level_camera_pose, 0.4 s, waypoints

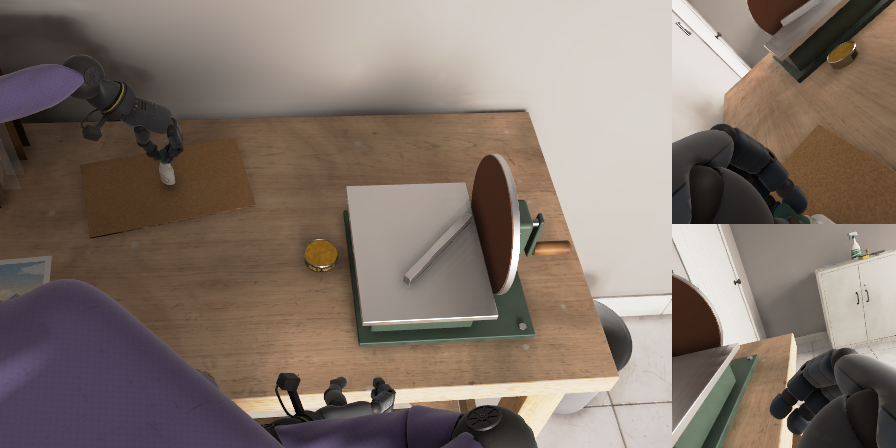R 86 1019 494, 14 57 81, 99 0 -17, 37, tips 17 14 106, 26 66 107, 7 66 107. L -259 1014 939, 4 100 0, -99 5 -14, 2, tips 17 -30 106, 26 -48 106, 7 -48 106. Camera 1104, 4 79 61, 100 -5 0
R522755374514557581599500483037t500500500i500500500m500500500 L435753485504600500401505486002t500500500i500500500m500500500

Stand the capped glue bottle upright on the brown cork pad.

L436754485504600501401504486000t500486496i500509496m500505498
